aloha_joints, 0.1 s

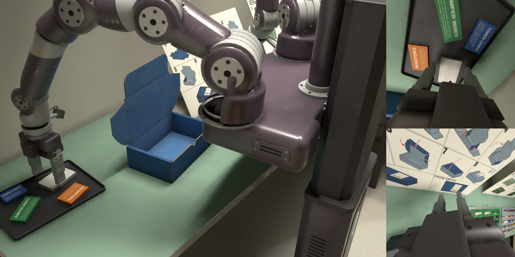R joints 39 15 42 133 0 -48 -55, 311 -392 163, 48 -39 -79, 13 -85 50, 30. L joints 18 60 17 73 0 31 77, 503 329 42, -1 0 -100, 100 7 -1, 69. Torso joints 777. Base. Camera -266 844 701, 46 -72 -52, -84 -54 0
[0.306, 1.042, 0.300, 1.271, -0.007, 0.538, 1.341, 0.73, 0.683, 0.267, 0.726, 2.313, -0.001, -0.832, -0.952, 0.32, 0.777, 0.000, 0.000, 0.000]

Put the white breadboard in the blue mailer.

[0.308, 1.093, 0.306, 1.237, -0.009, 0.511, 1.340, 0.73, 0.684, 0.266, 0.727, 2.314, -0.001, -0.834, -0.952, 0.32, 0.777, 0.000, 0.000, 0.000]
